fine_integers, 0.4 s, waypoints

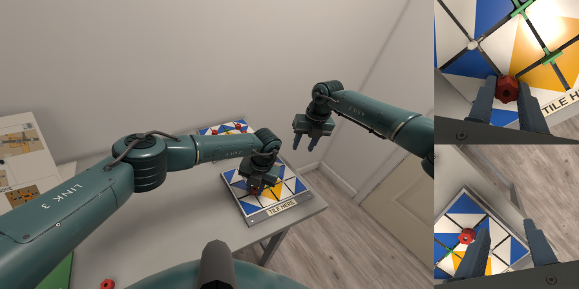R 595 -305 120, 1 1 -100, -14 -99 -1, 42. L 468 -125 44, 0 0 -100, -43 -90 0, 27. Base. Head 0 42. Camera 113 0 572, 74 0 -67, 0 -100 0
59478,-30535,12015,-31238,2171,-134,4243,46810,-12465,4414,-30622,6896,30,2672,0,0,0,-16,7407

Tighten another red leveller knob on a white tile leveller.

59477,-30529,12019,-31238,2171,-135,4243,46810,-12470,4434,-24252,19985,137,0,11,-7,-3,-28,7403
